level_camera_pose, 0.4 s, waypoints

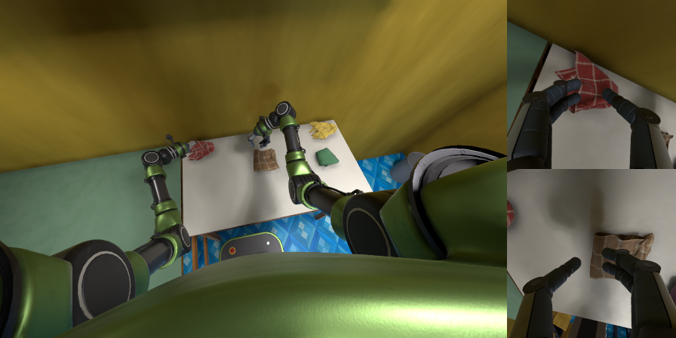R 21 743 525, -24 97 -5, 95 24 19, 30, tips 0 -24 145, 12 23 146, -12 23 146. L -335 750 514, 11 74 66, 85 -41 32, 30, tips 0 24 145, 12 -23 147, -12 -23 146. Base. Head -11 63. Camera 853, 0 89 45, 100 0 0
R505686381476597495595524519030t500500500i500500500m500500500 L416688379511574566585459532030t500500500i500500500m500500500 B500500500 E500500

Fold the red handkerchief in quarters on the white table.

Rt500499500i500501500m500501500 L401699396517570569581450531030
